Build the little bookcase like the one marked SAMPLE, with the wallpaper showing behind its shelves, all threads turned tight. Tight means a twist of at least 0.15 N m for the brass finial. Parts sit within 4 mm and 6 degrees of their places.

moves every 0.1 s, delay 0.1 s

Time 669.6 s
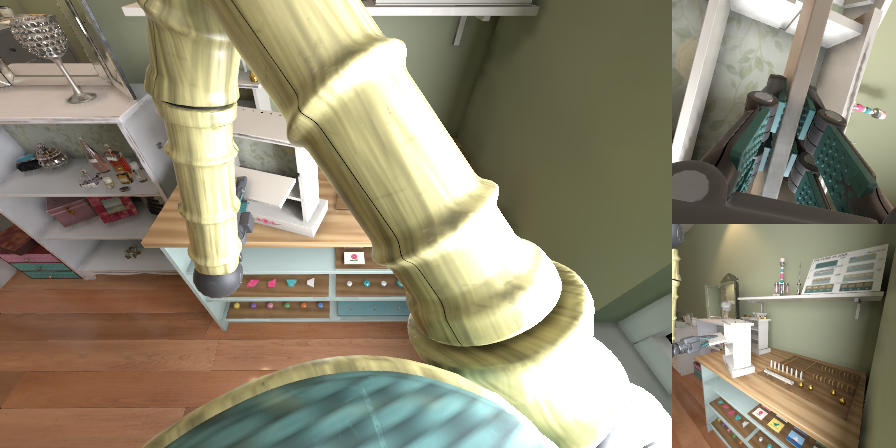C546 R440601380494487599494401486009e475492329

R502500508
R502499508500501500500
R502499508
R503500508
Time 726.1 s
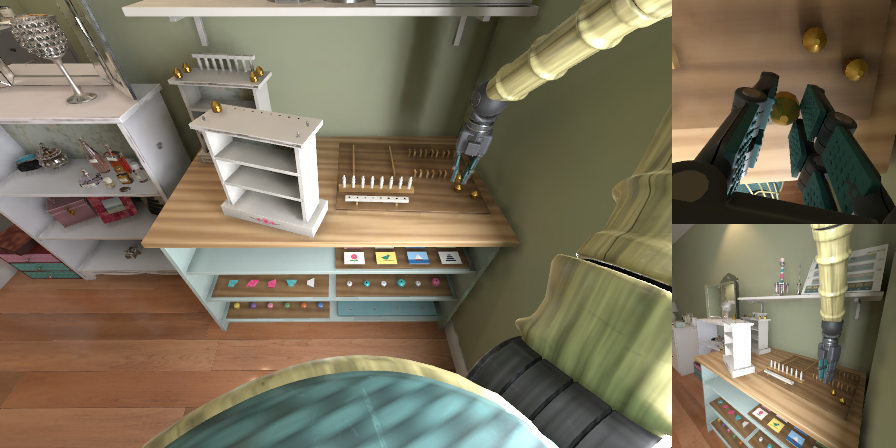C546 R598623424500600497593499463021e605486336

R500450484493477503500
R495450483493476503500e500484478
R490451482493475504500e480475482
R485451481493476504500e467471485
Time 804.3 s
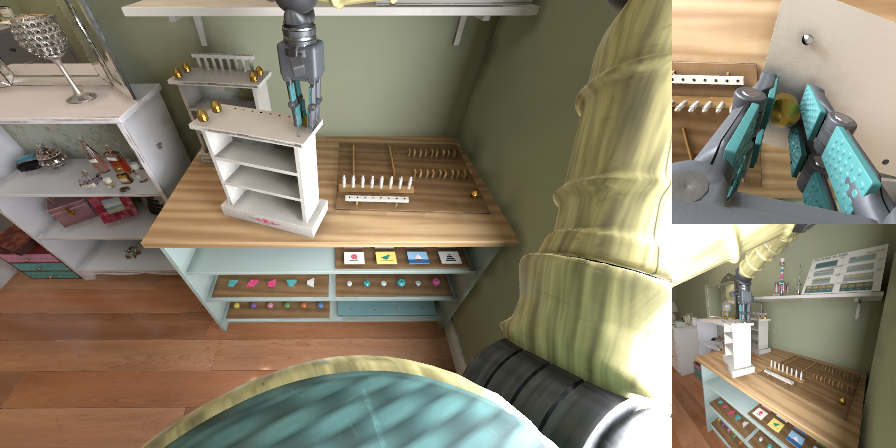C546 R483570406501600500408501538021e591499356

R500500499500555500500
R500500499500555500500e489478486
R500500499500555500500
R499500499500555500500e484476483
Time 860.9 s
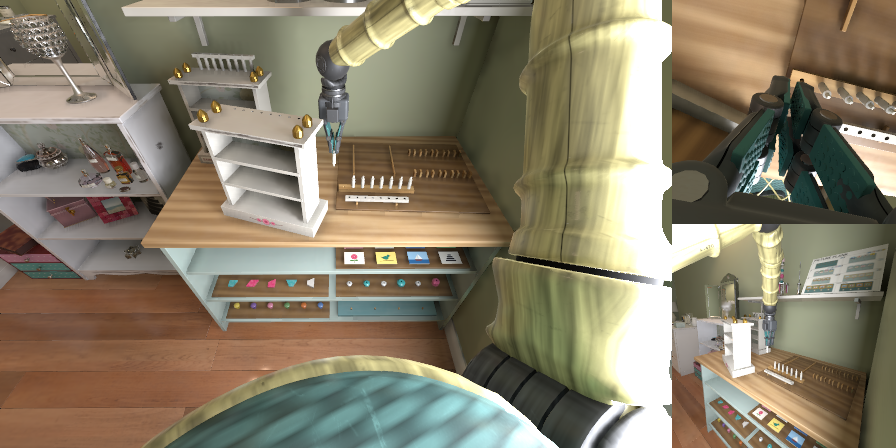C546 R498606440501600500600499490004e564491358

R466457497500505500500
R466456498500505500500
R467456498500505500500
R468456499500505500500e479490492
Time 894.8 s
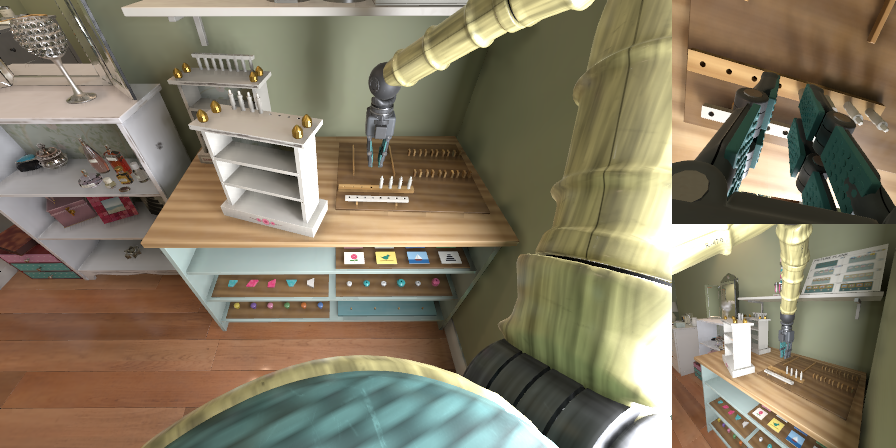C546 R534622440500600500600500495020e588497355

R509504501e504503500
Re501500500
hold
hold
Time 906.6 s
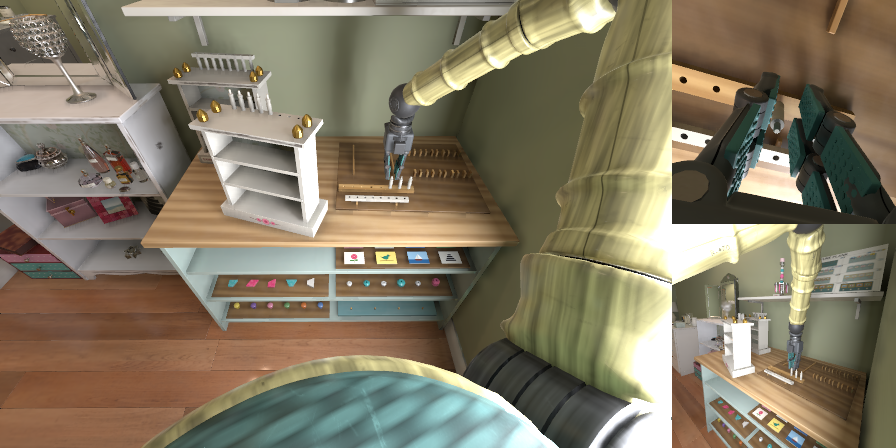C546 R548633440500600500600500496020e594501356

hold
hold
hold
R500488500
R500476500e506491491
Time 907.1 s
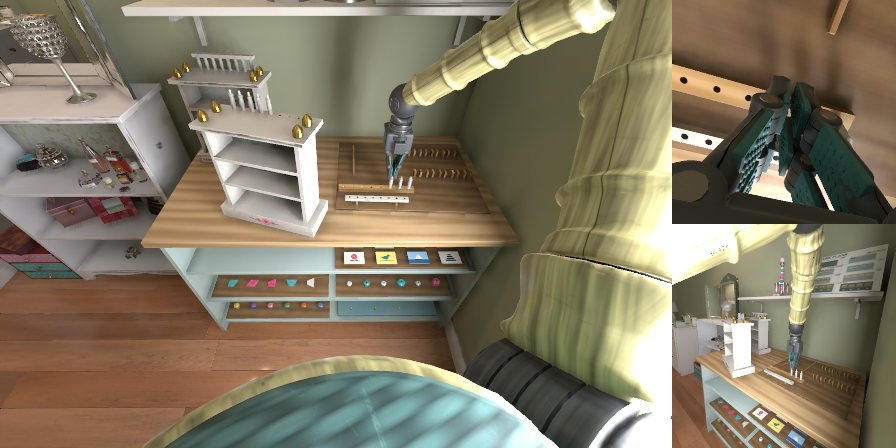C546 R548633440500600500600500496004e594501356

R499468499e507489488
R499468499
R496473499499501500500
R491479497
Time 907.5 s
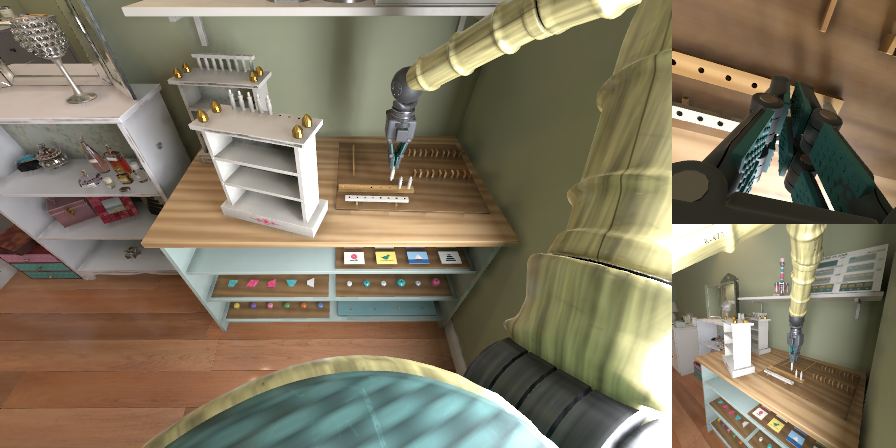C546 R548621440500600501600500496004e596497352

R480480494500502499500
R470475491500503499500e481483495
R463469490500504499500e479482494
R461466490500504499500e477481493
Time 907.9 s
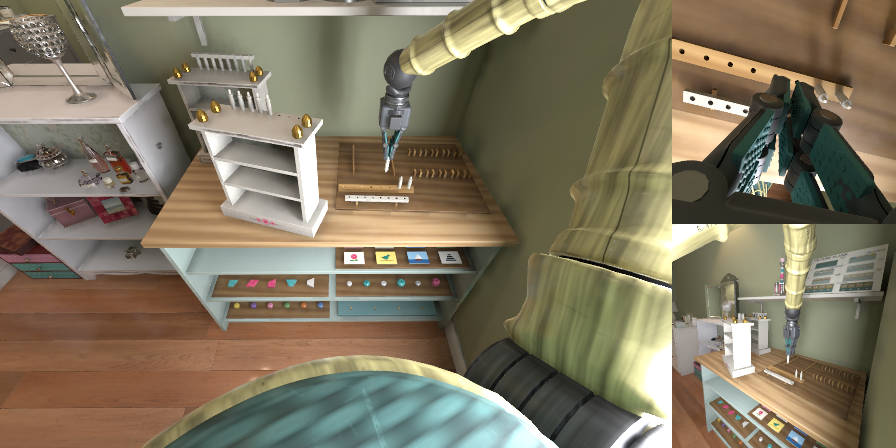C546 R540611438501600500600499492004e591491349

R461465491500504499500e475481492
R462463492499504499500e476482491
R463461494499503500500
R464460495500503500500
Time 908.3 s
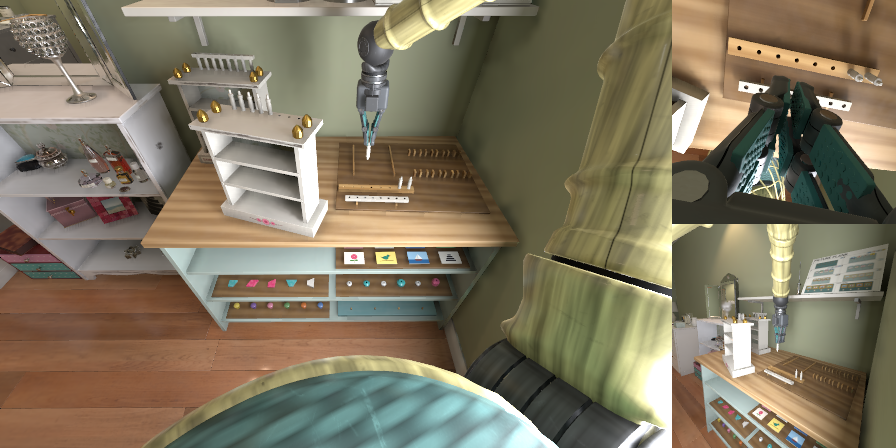C546 R523596434503600500599497486004e581482345

R465460495500504500500
R466459496500504500500e479487491
R466459497500504500500e481489492
R466459497500504501500e479490493
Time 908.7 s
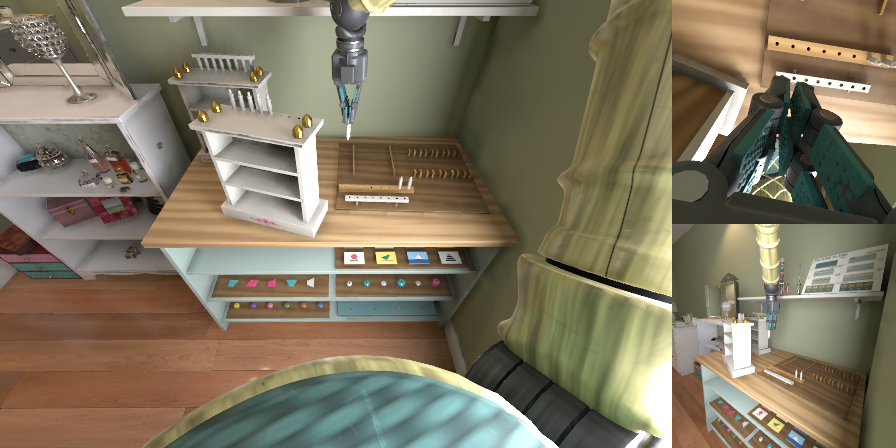C546 R508578432503600500598497481004e571475341

R464461496500504501500e477490493
R462463495500503501500e475491494
R458469493500503501500e472492495
R455477490500504501500e470494495
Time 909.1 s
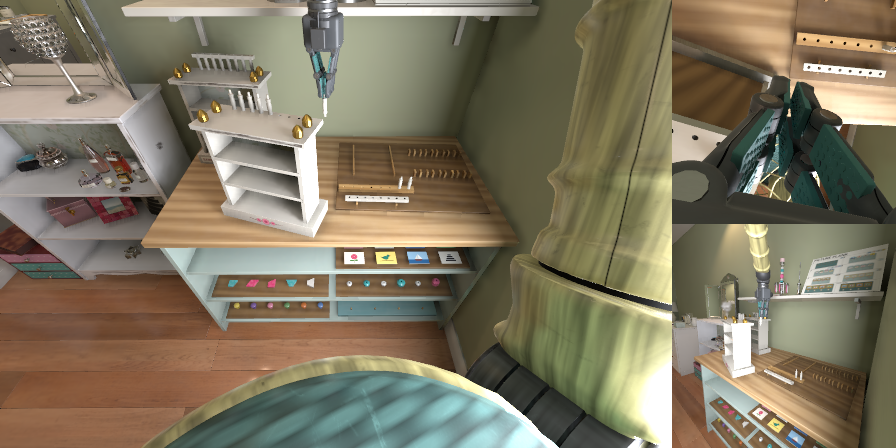C546 R492561431502600500597498476004e561471338

R454486487500504501500e470496496
R456493485500503501500e472497496
R465498488500502501500e479498497
R477502491e487499499
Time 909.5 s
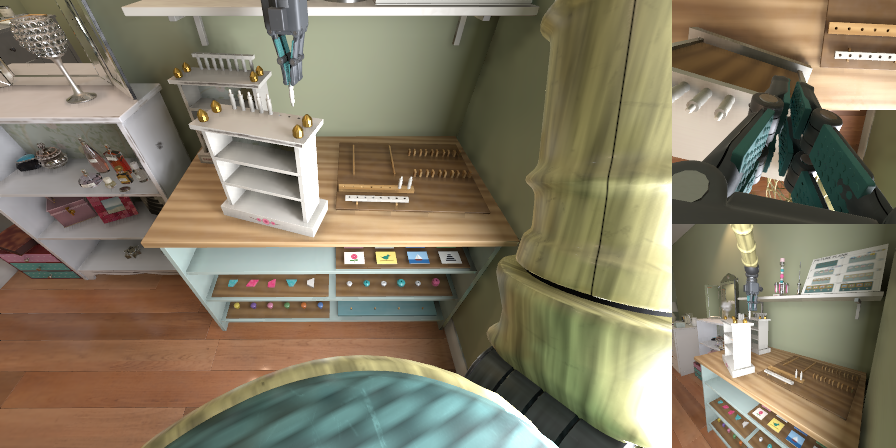C546 R472553426501600500595499470004e547469336

R489502495500501501500e495499500
hold
hold
hold
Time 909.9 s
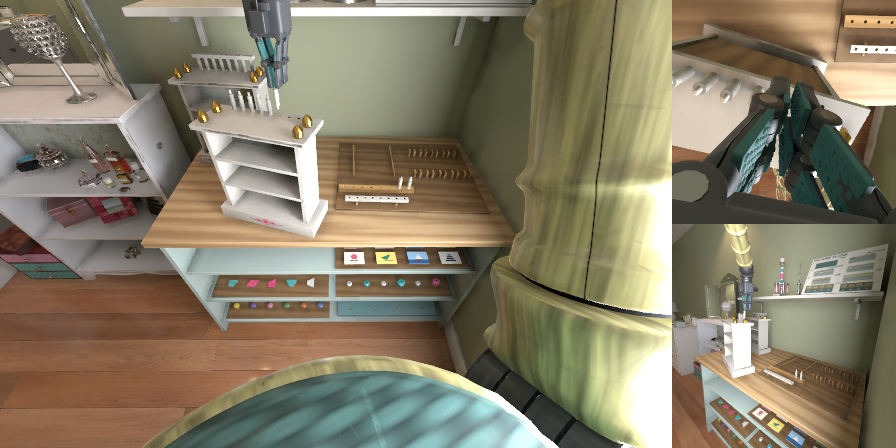C546 R466554423500600500595500469004e544468335

R500506500
R501512500
R501512501
R500509500
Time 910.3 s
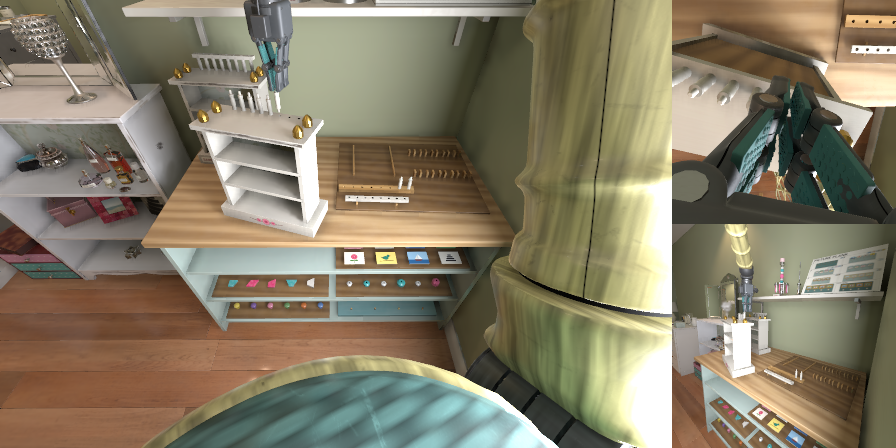C546 R466557423500600500595500469004e544469336

R499508499
R499507499
R500504500
hold
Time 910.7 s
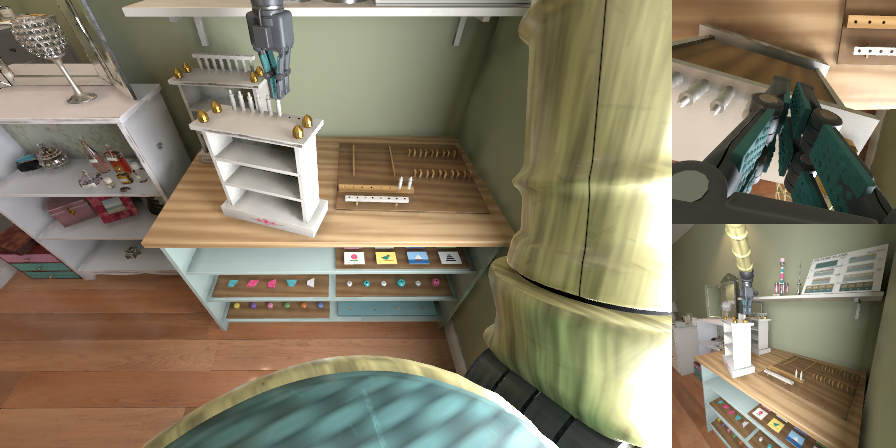C546 R466561423500600500595500469004e543470337

R500500500
hold
R499500500500500499510
hold
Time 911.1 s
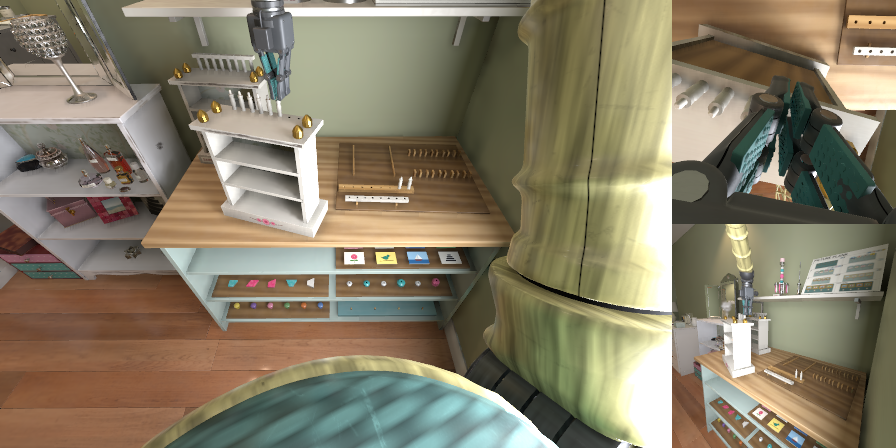C546 R466561424500600500595500469004e543470337

hold
hold
R501498499
R500491499
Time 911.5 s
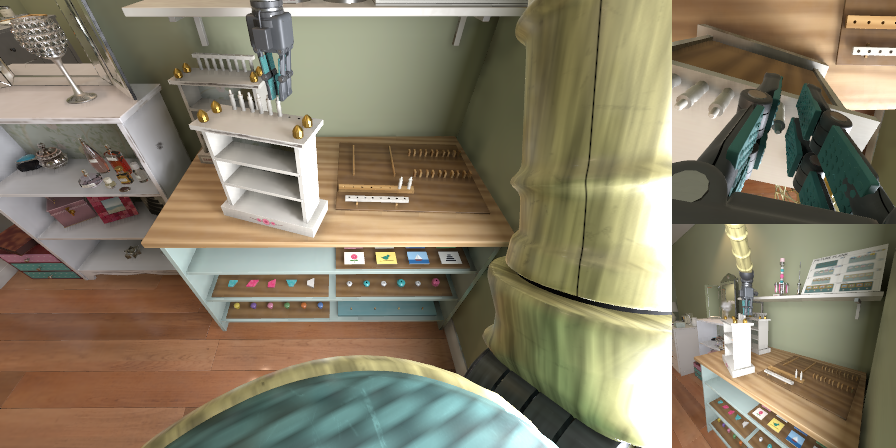C546 R466561424501600500595499469016e542470337

R500484500
R502486503
R506493509500500501504
R513504520501500501500e509509511
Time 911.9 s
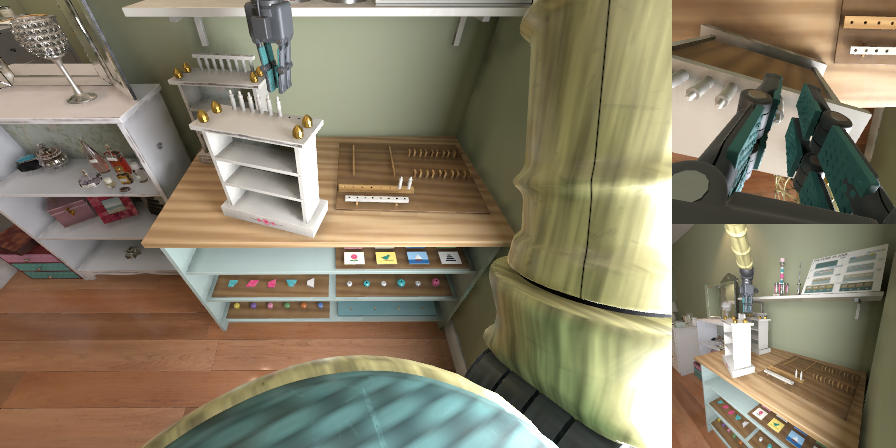C546 R467556424501600500595499469016e543469336

R520513529502499501500e511513516
R524521533502498501500e512515519
R527528533503498501500e515516519
R529536528504498501500
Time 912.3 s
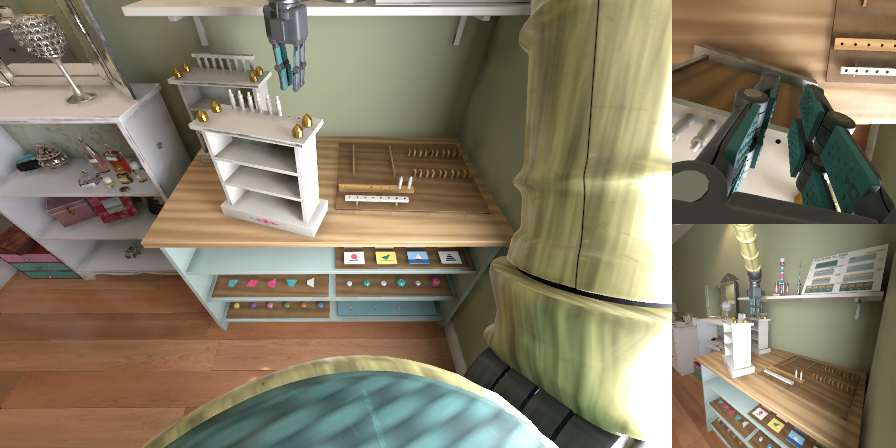C546 R474561435499600502595502470020e547474342

R530542521504498501500
R530544511503498501500
R530544503503497501500e524509508
R533543497503497501500e527508506
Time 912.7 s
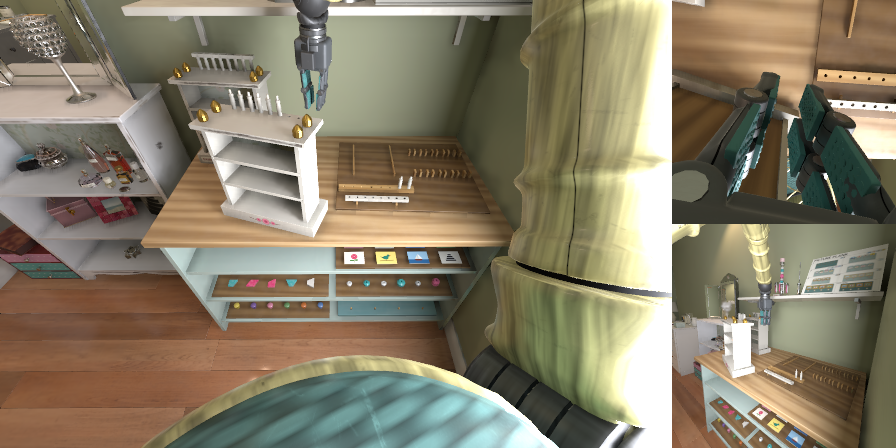C546 R487578444497600506596504473020e555479348

R535542494502497501500e526507504
R537539492501497500500e525507502
R539537491500496499500e527508502
R542534491500496499500e528508501
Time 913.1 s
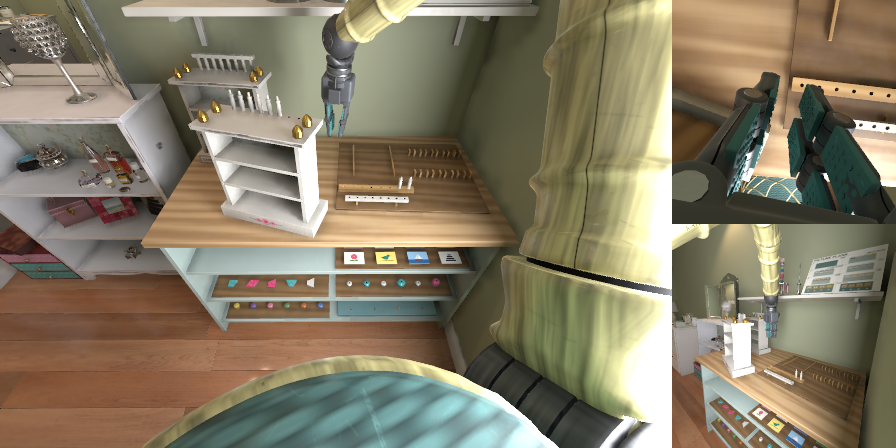C546 R503597443496600509597506478020e566483350

R544531491499496499500e529509501
R546528493498496499500e530511501
R547525495498496498500e531512501
R549523497498495498500
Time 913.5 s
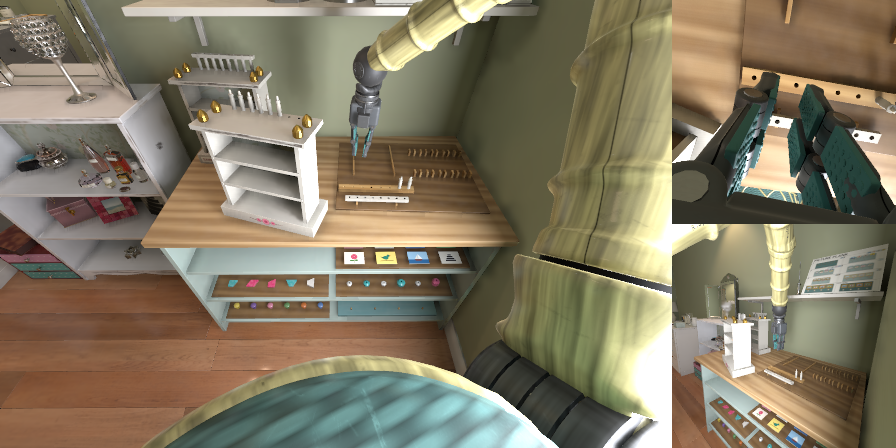C546 R522611439496600507599505484020e579487351

R550521499497495498500
R550519501497495498500
R547516503497496498500e527516500
R537512503497497498500e521514501
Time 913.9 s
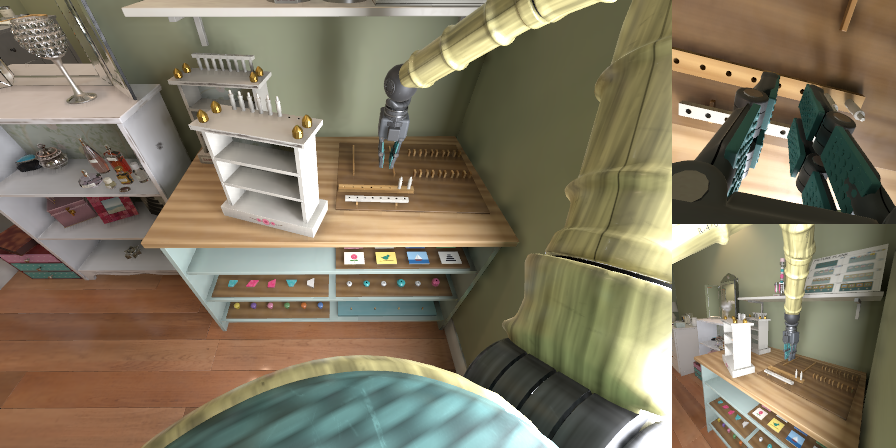C546 R544621438498600503600502492020e593494351

R524508503498497498500e512510501
R511503502
R503500500
hold
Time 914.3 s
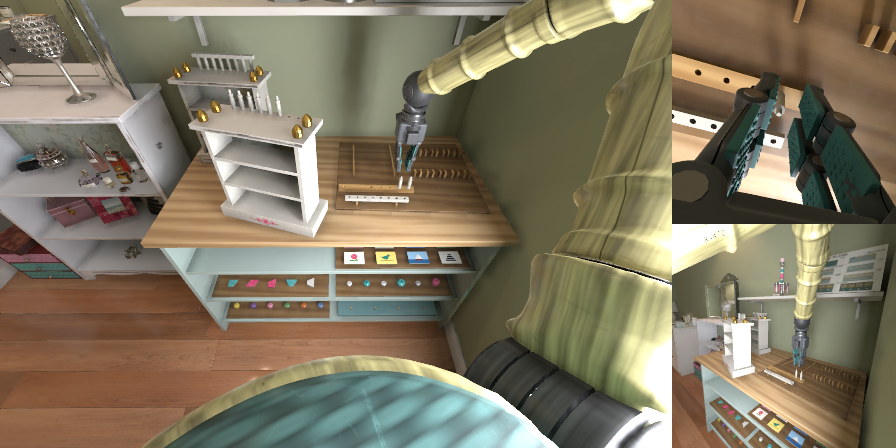C546 R555625439500600500600500495020e600498351

hold
R499509500
R499517499
R499519499500501500500
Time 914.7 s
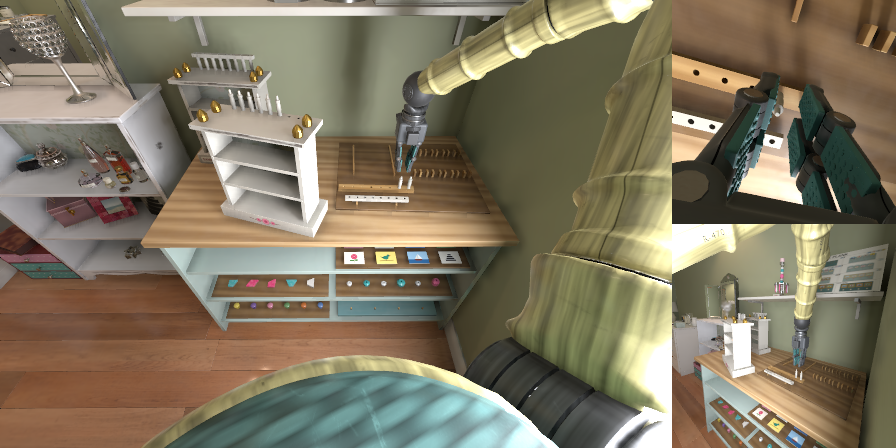C546 R556626440500600500600500495020e599499352

R499515500
R500508500
hold
hold
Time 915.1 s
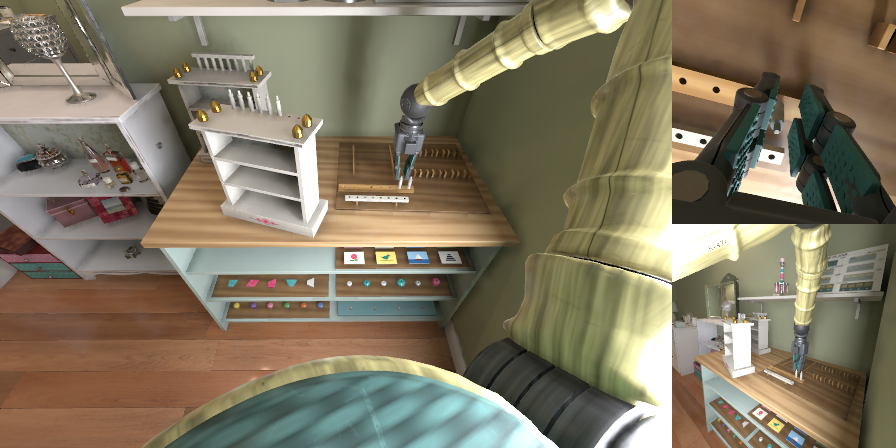C546 R556633439500600500600500495020e598501354

R499499499500500500480
hold
hold
hold
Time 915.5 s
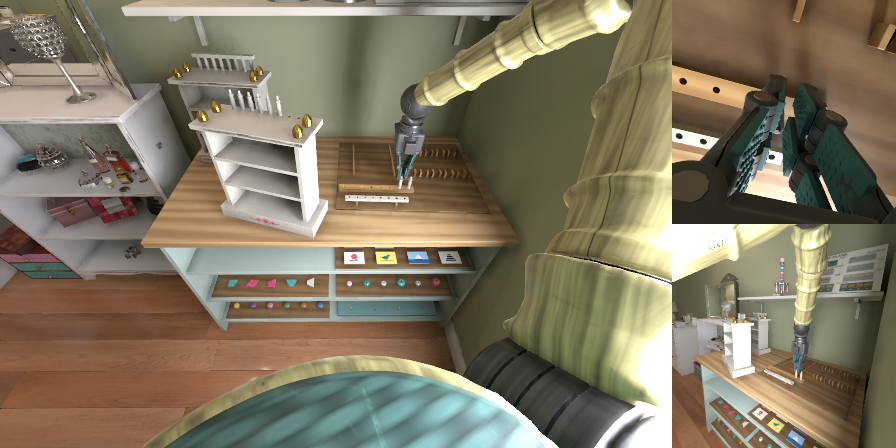C546 R556633439500600500600500495010e598501354

hold
hold
R500488500
R500476500e506492491
R499467499e507488487
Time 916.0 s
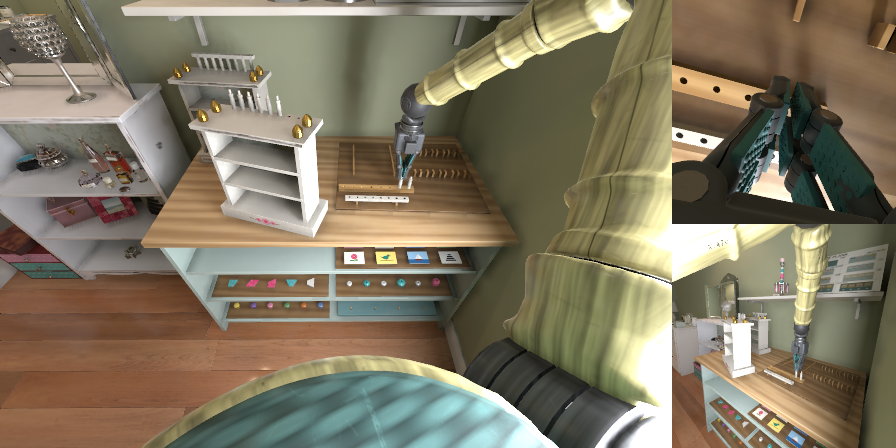C546 R556631439500600500600500495004e598500353

R498466498e503487487
R494469498499501498500e495485490
R488473497499502497500
R478473496499504495500
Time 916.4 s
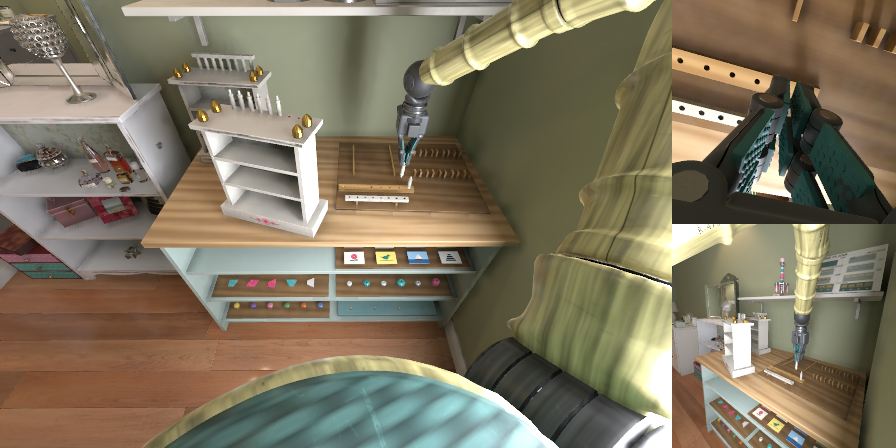C546 R555619439500600500600500494004e599495348

R469470493499506494500
R462467492499508494500e461476495
R460465492499508496500e465479494
R461466493500507498500e471482492
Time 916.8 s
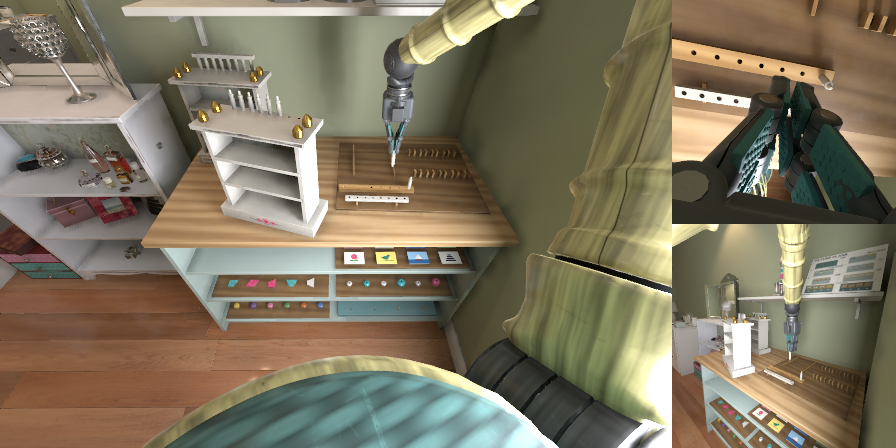C546 R543605437509600498599491485004e585485346

R462466493500506500500
R461465493501506503500
R461464493501506505500
R462463493502505506500e493489489
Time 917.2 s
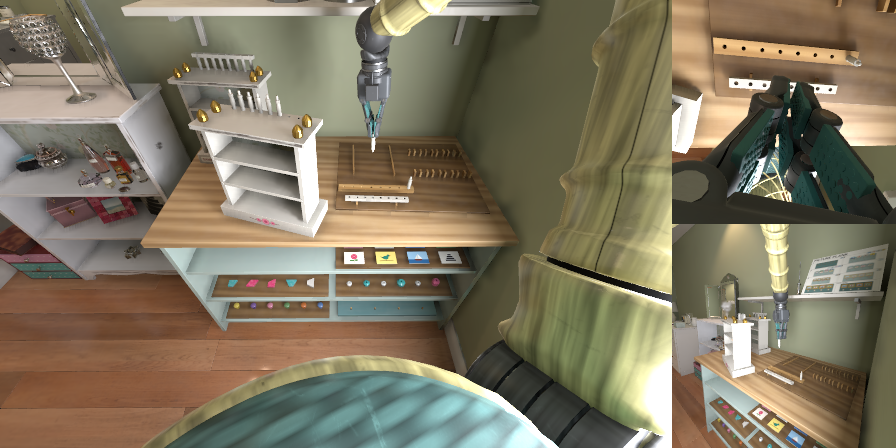C546 R526590434509600498597491475004e574477342

R463463494502504506500e495490489
R464463494501503505500e490490491
R464462494e485490492
R462462493
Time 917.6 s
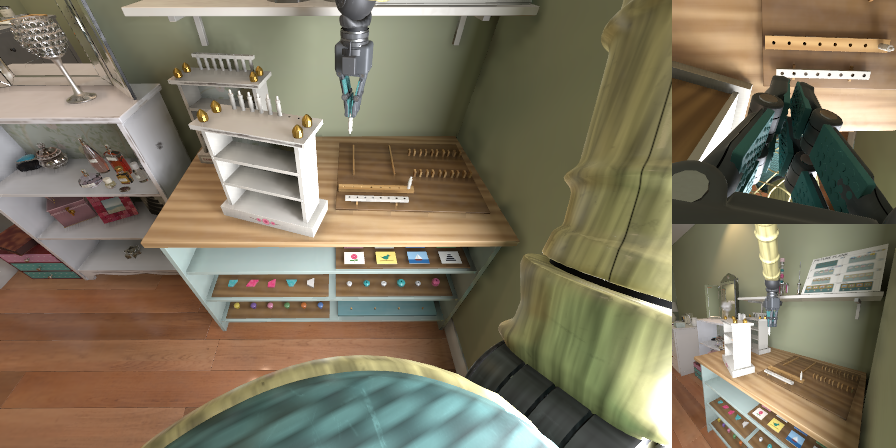C546 R509574431501600500595499469004e570472337

R462465492
R460469490
R457474488e475494495
R456484486e475496497
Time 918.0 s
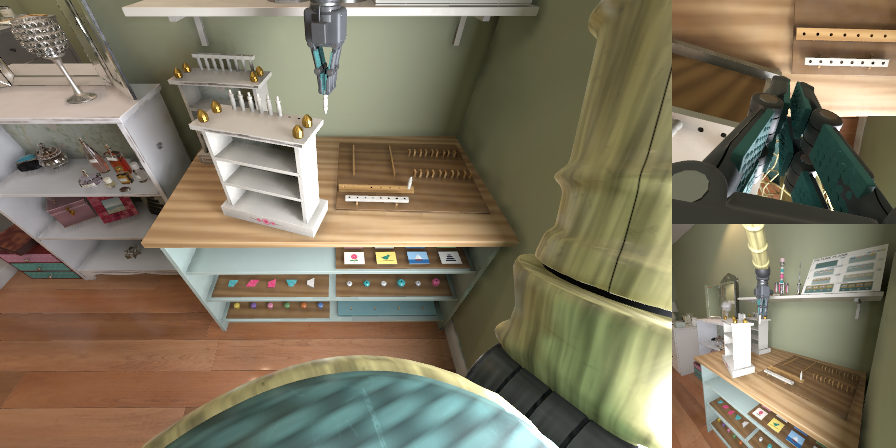C546 R492558428500600500595500469004e559468333

R457493485e475497497
R466499488
R478502491
R490502496
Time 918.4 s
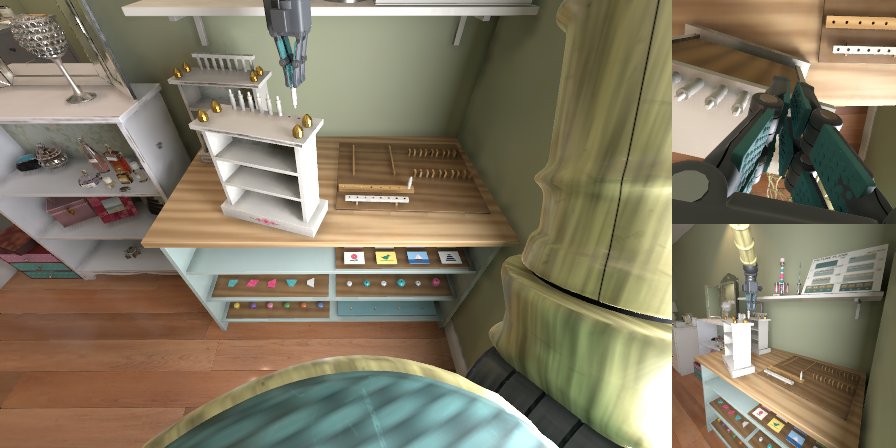C546 R475554422501600500595499469004e549466332

hold
hold
R500499499
hold
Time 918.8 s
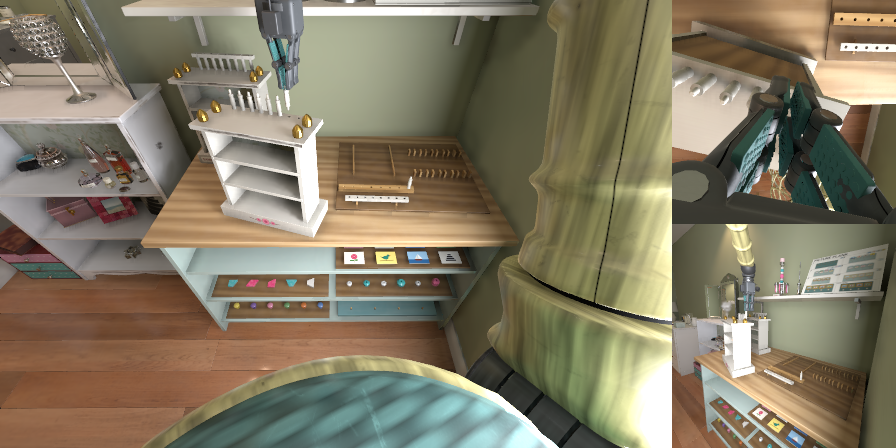C546 R472554422500600500595500469004e547466332

hold
R500506500
R500512500
R500513500
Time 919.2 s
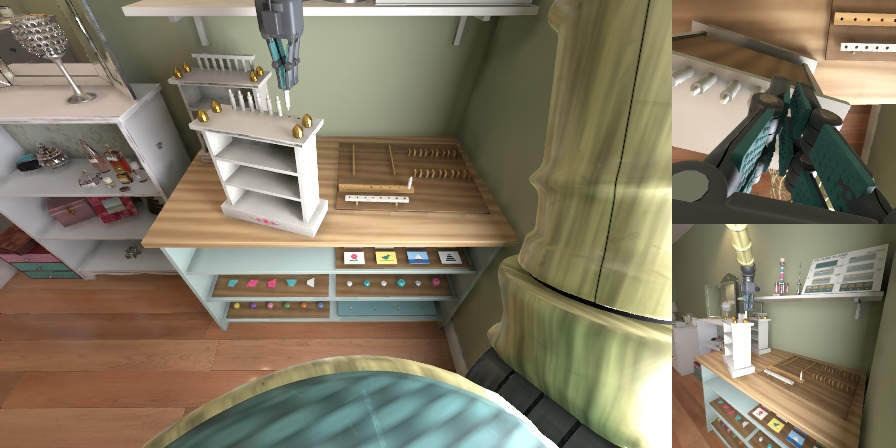C546 R472555421500600500595500469004e547466332

R500510500
R500508500
R500507500
hold
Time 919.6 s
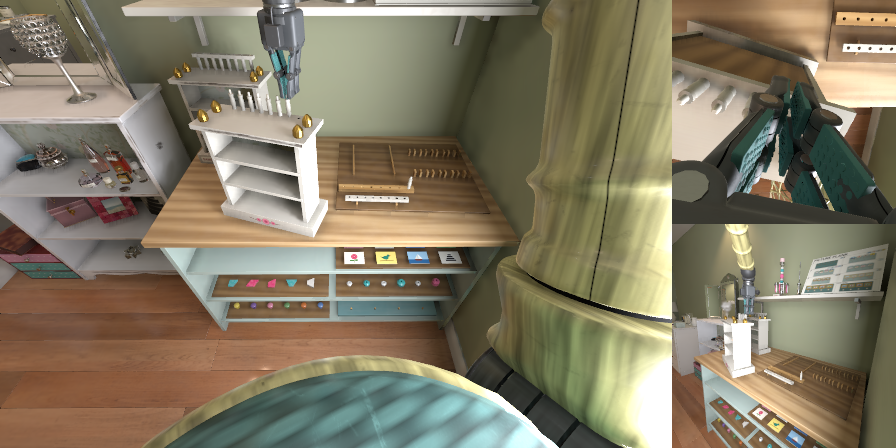C546 R472560421500600500595500469004e547467333

hold
R499500499
hold
hold
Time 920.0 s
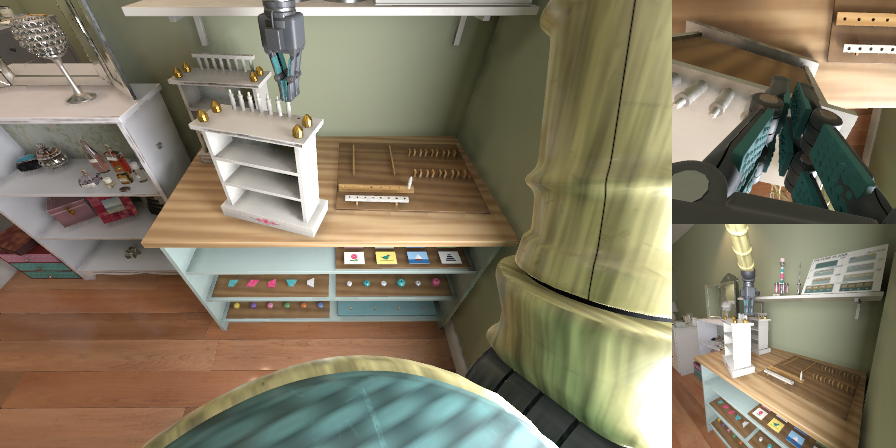C546 R472561421500600500595500469004e546467334

R500500500
R500500500500501500510
hold
R500500500500500500500
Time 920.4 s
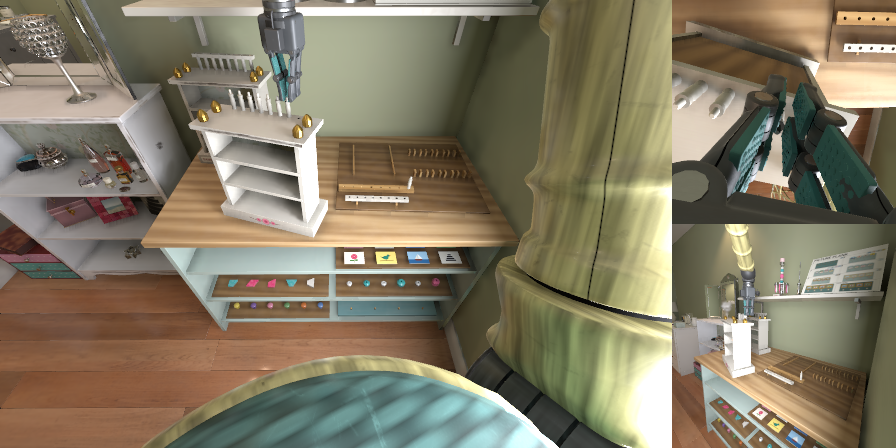C546 R472561421500600500595500468010e546467334

hold
R500495499
R500487499
R501484501
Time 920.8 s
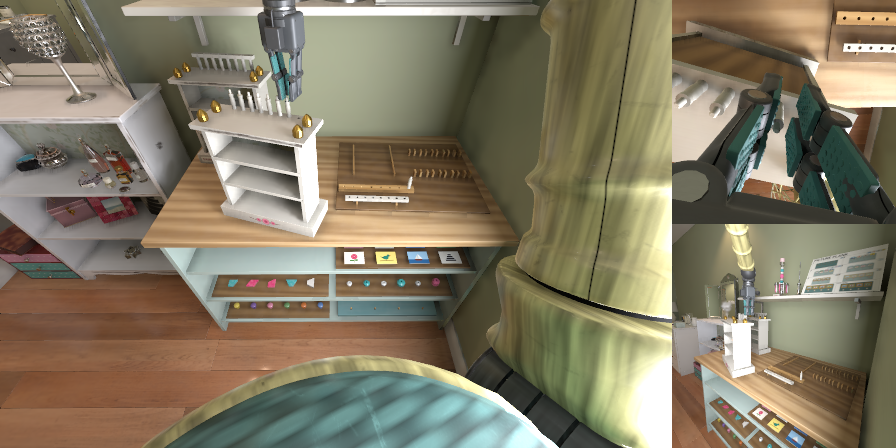C546 R472560421500600500595500468016e546467333

R504489505e505501502
R510499514500500500504
R517509525
R520519533
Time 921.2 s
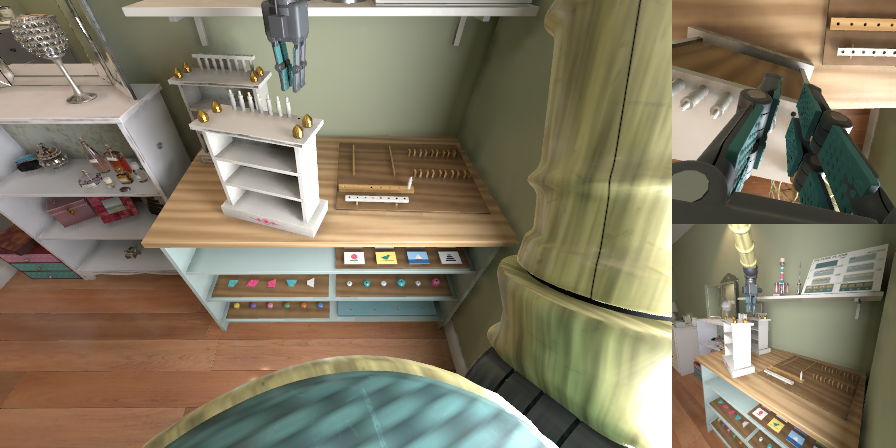C546 R476557426500600500595500469020e548467334

R519528536
R516536536e503524529
R514542532
R513548526
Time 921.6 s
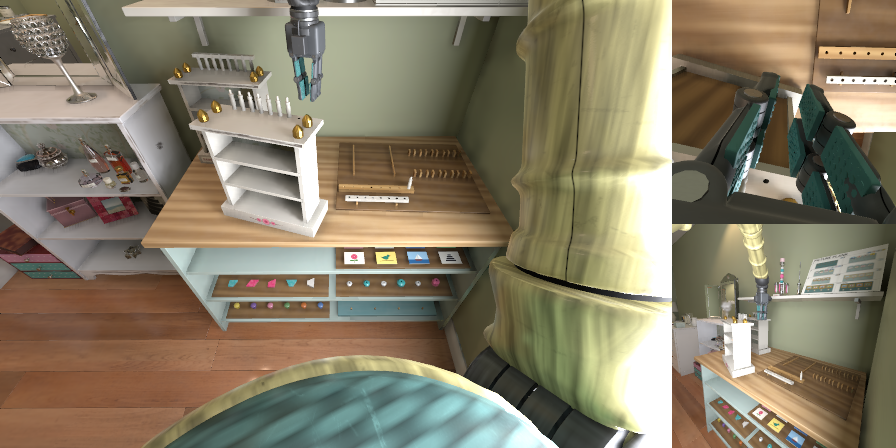C546 R484570441500600500595500469020e549476345

R511550520
R513551513e504520519
R519551506e510518516
R527547501502498499500
